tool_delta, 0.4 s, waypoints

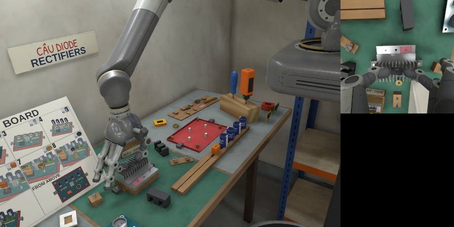R -159 510 682, 6 100 -6, -69 0 -72, 31, tips 0 -28 158, 30 112 167, 0 26 160, -30 111 168. Base. Camera 570, -3 44 90, 100 7 0

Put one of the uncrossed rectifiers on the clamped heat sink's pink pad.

R500500500500491497499t500501500i500511491m500500500r500512490 B500500501
